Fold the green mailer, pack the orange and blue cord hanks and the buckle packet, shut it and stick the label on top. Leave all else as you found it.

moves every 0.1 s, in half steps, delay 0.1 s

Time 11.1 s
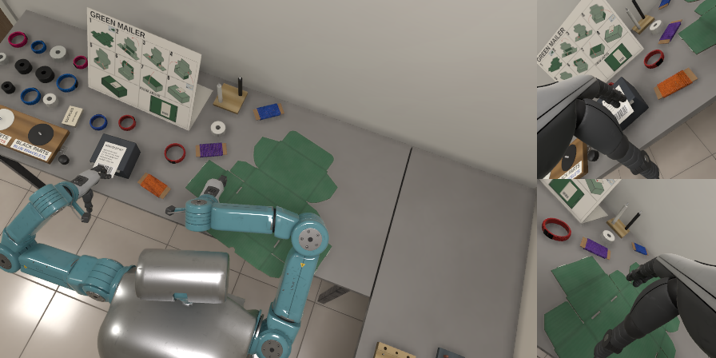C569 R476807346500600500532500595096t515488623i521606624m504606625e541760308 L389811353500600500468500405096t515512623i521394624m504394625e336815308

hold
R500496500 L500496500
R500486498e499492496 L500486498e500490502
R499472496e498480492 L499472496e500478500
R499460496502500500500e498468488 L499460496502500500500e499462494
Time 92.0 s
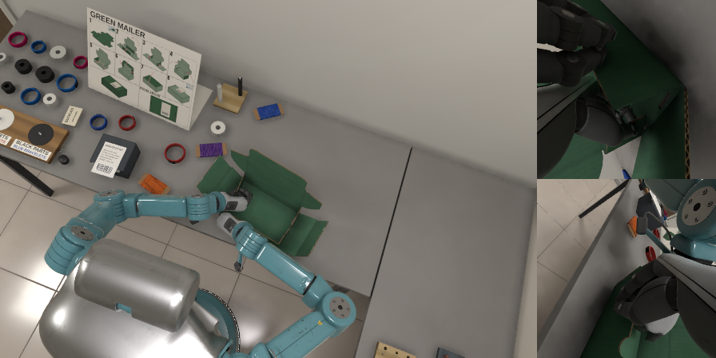C569 R492833334520594528419499559000t516543623i521553624m505550621e557783262 L494840364509566574406482528000t515459624i522447619m504447616e399816342

R494502489m498500502
R493504485
R493504485m500499500
R501496485498500502500m501500499
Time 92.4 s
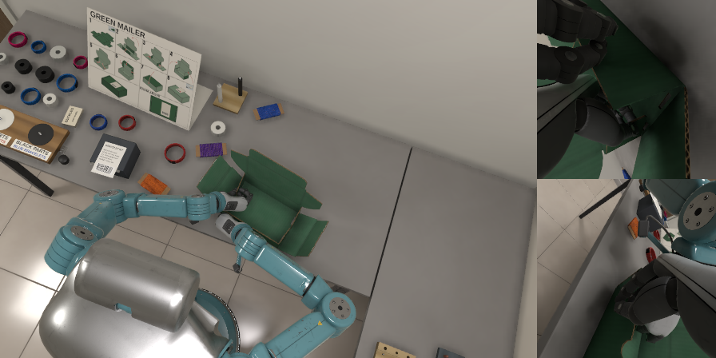C569 R491833333520594529419499559000t516543623i521553624m503550623e557784261 L494840364509566574406482528000t515459624i522447619m504447616e399816342

R511480484496500503500
R531458482494500503500
R549442478491500506500
R567436479490500510500
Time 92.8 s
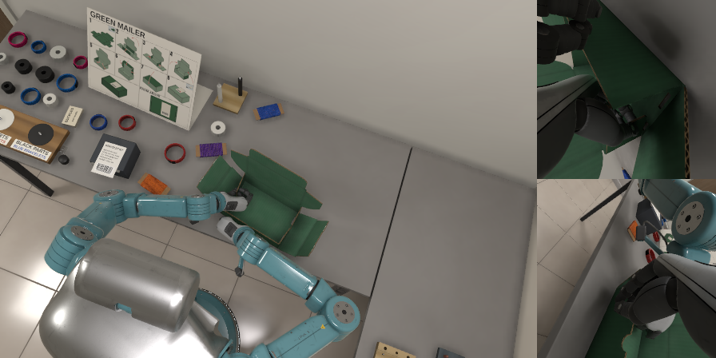C569 R493829329518595527419499559000t516543623i521553624m504551622e560781258 L494840364509566574406482528000t515459624i522447619m504447616e399816342

R580442480490500512500
R589448487491500514500
R593454488491500516500
R594458490491500518500
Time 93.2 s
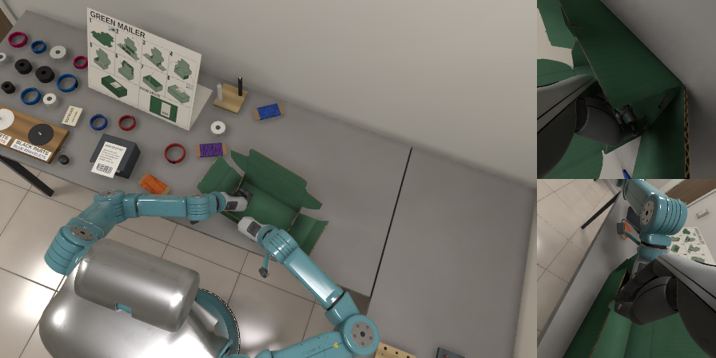C569 R509817325510597520419496559000t516543623i521553624m504551622e568770246 L494840364509566574406482528000t515459624i522447619m504447616e399816342

R589462489491500518500
R571468490493498514500
R549478492496498509500
R526488497
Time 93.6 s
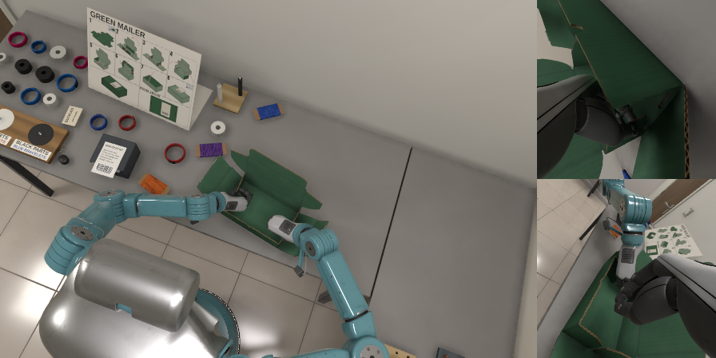C569 R526809322498599515420490559000t516543623i521553624m504551622e571767236 L494840364509566574406482528000t515459624i522447619m504447616e399816342

hold
hold
hold
Rt502504499i500499500
Rt501492503i500513504m500508503
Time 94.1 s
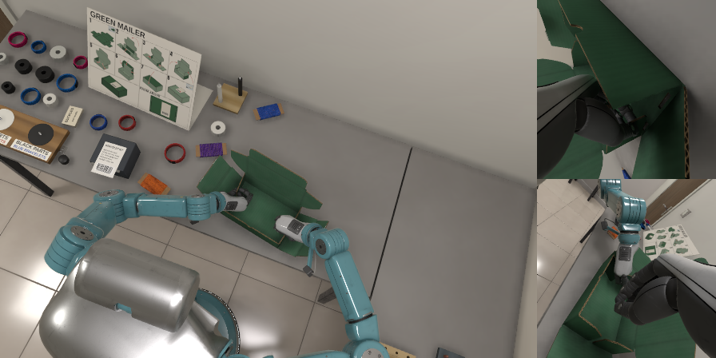C569 R530807322497599514420489559000t516543623i521553624m504551622e571766235 L494840364509566574406482528000t515459624i522447619m504447616e399816342

Rt499470505i501530505m500526506
Rt499453502i500544501m500541505
Rt498453497i500540496m500541501
hold
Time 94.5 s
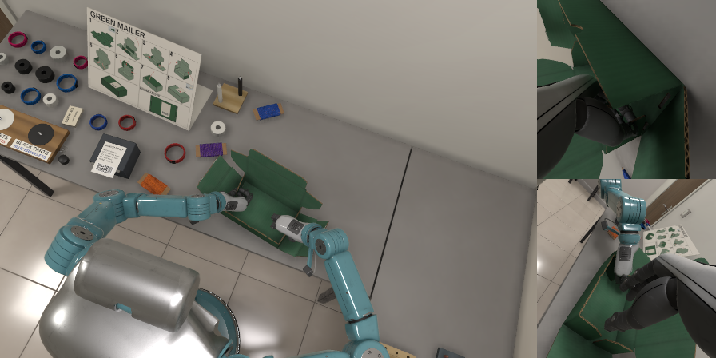C569 R530807322497599514420489559061t516510627i522589628m504582629e571766235 L494840364509566574406482528000t515459624i522447619m504447616e399816342

Rm500518497
hold
hold
hold
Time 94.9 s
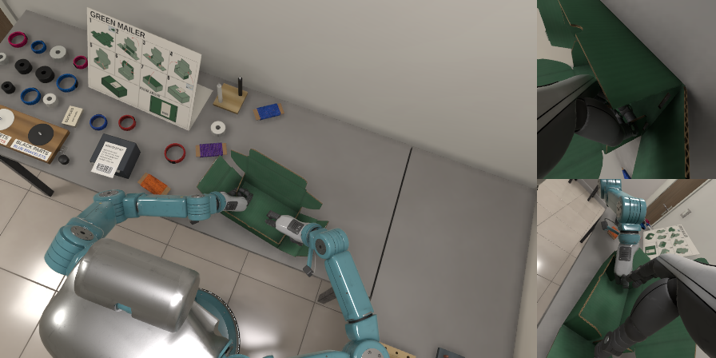C569 R530807322497599514420489559096t515488623i521604625m504605626e571766235 L494840364509566574406482528000t515459624i522447619m504447616e399816342

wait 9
R524500495499500504500t500509502i500497501m500497500
R551500488499498506500t500514502i500491501m500491500e503498475
R580500480502498510500t500516501i500489500m500488500e503498465
R599500474503496514500t500512500m500488500
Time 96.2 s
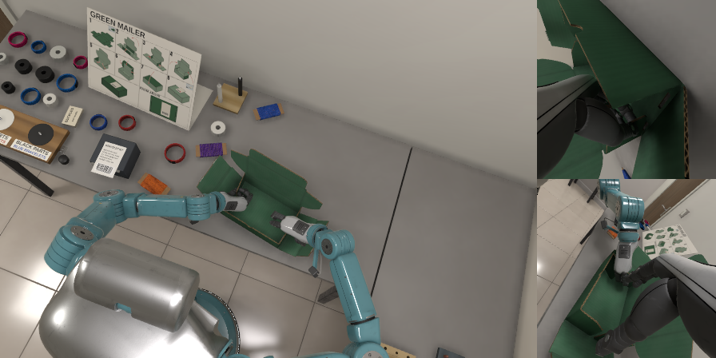C569 R534807321494599514420487559092t515495624i521600626m504603625e571766233 L494840364509566574406482528000t515459624i522447619m504447616e399816342

R609500472501494516500t500510500i500496498m500488500
R609502472503494514500t500506500i500494499m500488500
R599510476503496514500t500507500i500489500m500488500
R586524479503496514500i500489500m500495500
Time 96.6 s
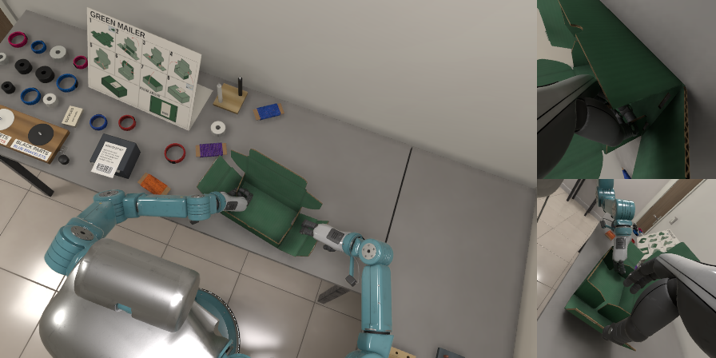C569 R556807315483597515420478555065t515509625i521590625m504587625e571768228 L494840364509566574406482528000t515459624i522447619m504447616e399816342

R558548486505498513500i500495500m500496500
R533572493506498511500e491530518
R512590500506500511500t501510499i500494499m500495499e490538520
R499592504506500511500t501500500i500499500m500499500e486544521
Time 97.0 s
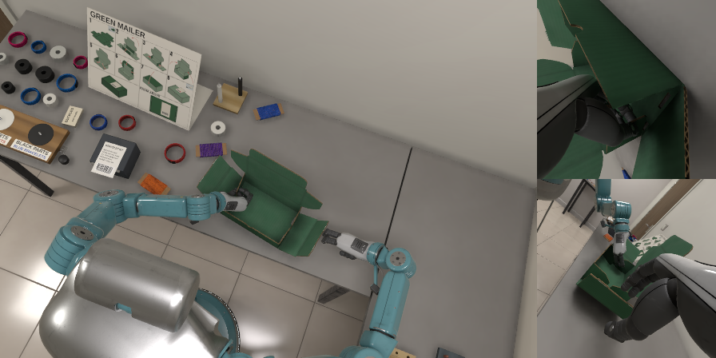C569 R568816312473595518422467553052t515513625i521581625m504580625e570773232 L494840364509566574406482528000t515459624i522447619m504447616e399816342

R482572512506500509500t501508499i500493499m500497499e485540519
R469542520508500509500t500496500i500502500m500502500e488528513
R456516527508500509500
R445502533506500511500
